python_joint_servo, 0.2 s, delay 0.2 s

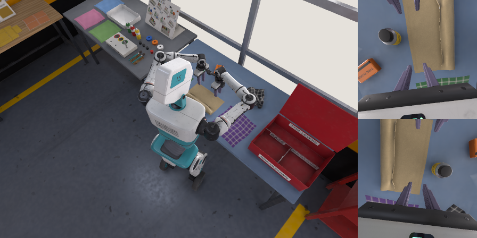R joints 89 22 -92 86 -91 88 -12, 493 -75 77, 0 0 -100, 97 -23 0, 38. L joints 100 19 -110 77 104 -76 -49, 534 98 79, 1 0 -100, -97 24 -1, 38. Torso joints 350. Base. Camera -461 -442 1489, 37 32 -87, 53 -84 -8
right.servo_j([1.549, 0.381, -1.599, 1.508, -1.592, 1.529, -0.215])
right.gripper.move(0.038)
left.servo_j([1.754, 0.333, -1.917, 1.335, 1.809, -1.332, -0.864])
left.gripper.move(0.038)
torso.move(0.350)
base.move(0.000, 0.000, 0.000)

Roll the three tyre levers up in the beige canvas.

right.servo_j([1.515, 0.371, -1.618, 1.479, -1.615, 1.502, -0.231])
right.gripper.move(0.030)
left.servo_j([1.710, 0.322, -1.925, 1.310, 1.782, -1.302, -0.872])
left.gripper.move(0.030)
